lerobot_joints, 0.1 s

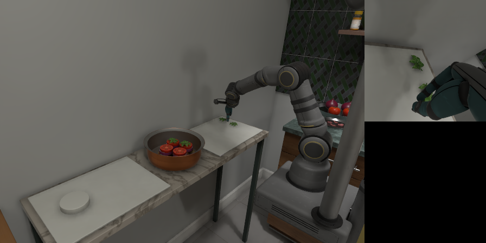R joints -12 21 -22 102 -35 39 75, 527 -134 71, 1 -1 -100, 52 -85 2, 0, tips 13 32 105, 13 47 105, 5 37 62. Torso joints 452. Base. Camera -152 936 586, 63 -67 -40, -72 -69 2
{"j1.pos": -11.6, "j2.pos": 20.5, "j3.pos": -21.8, "j4.pos": 101.8, "j5.pos": -35.0, "j6.pos": 39.2, "j7.pos": 75.0, "grip.pos": 0, "thumb_x.pos": 12.7, "thumb_y.pos": 31.6, "thumb_z.pos": 104.6, "index_x.pos": 13.5, "index_y.pos": 46.9, "index_z.pos": 105.3, "middle_x.pos": 5.3, "middle_y.pos": 36.8, "middle_z.pos": 62.3, "t1.pos": 451.8, "forward.pos": 0.0, "left.pos": 0.0, "turn_left.pos": 0.0}

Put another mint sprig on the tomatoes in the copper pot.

{"j1.pos": -11.4, "j2.pos": 20.6, "j3.pos": -21.8, "j4.pos": 101.6, "j5.pos": -34.8, "j6.pos": 39.2, "j7.pos": 74.6, "grip.pos": 0, "thumb_x.pos": 12.6, "thumb_y.pos": 26.6, "thumb_z.pos": 104.6, "index_x.pos": 13.1, "index_y.pos": 50.9, "index_z.pos": 105.4, "middle_x.pos": 5.3, "middle_y.pos": 36.8, "middle_z.pos": 62.5, "t1.pos": 451.8, "forward.pos": -0.1, "left.pos": -0.1, "turn_left.pos": 0.0}
